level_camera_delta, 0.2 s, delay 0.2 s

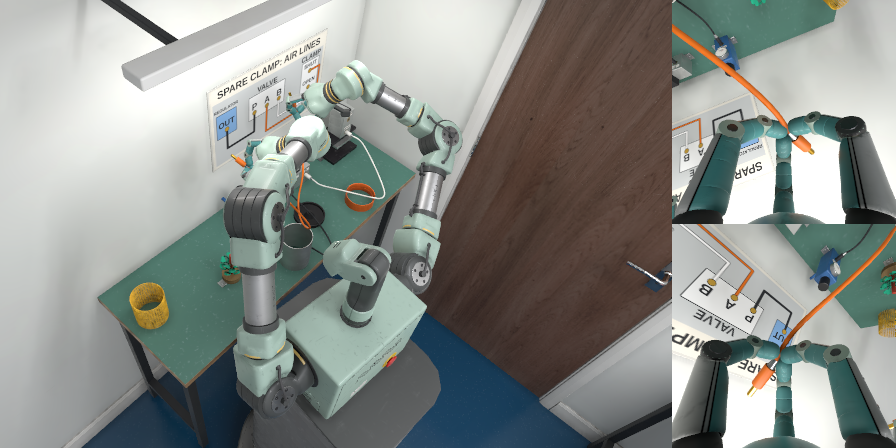R 12 924 1113, -58 76 27, -42 0 -91, 3, tips 0 -14 133, 3 3 133, -9 5 132. L -92 924 888, -59 76 27, -43 -1 -90, 3, tips 0 14 134, 3 -2 134, -8 -5 132. Base. Camera 2188, 11 78 62, 99 -14 0

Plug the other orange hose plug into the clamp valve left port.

R501499500500500500498t500510494i488492489m509495493 L501499500500500500497t500495497i492505494m503502498 B500500500
